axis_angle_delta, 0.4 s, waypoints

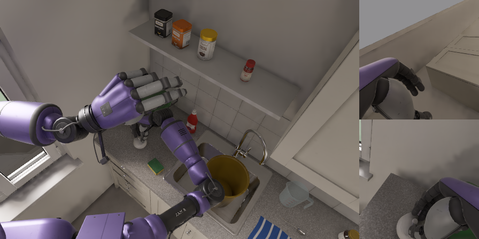R 773 -442 1011, -10 10 -99, 82 57 -2, 28, tips 26 53 218, 41 108 220, 11 106 219, -17 72 105, -39 71 97. L 421 -575 1756, 44 -89 -9, 39 28 -88, 66, tips 26 -36 218, 41 -128 220, 11 -128 219, -17 -70 115, -38 -68 104. Camera -101 -496 2292, 61 -14 -78, -11 -99 8

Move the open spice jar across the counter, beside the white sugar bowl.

right position: 0.3 0.1 2.2; rotation: 0.21 0.50 0.84 0.2; gripper: 5.6; thumb: 0.0 -1.5 0.0; index: 0.0 1.8 -0.1; middle: 0.0 2.0 0.0; ring: 0.0 -0.3 0.7; little: 0.2 -0.3 0.7
left position: 0.0 0.0 0.0; rotation: 0.18 0.94 0.29 0.1; gripper: 6.6; thumb: 0.0 0.0 0.0; index: 0.1 0.0 -0.1; middle: 0.0 0.0 0.0; ring: 0.0 0.0 0.0; little: 0.0 0.0 0.0
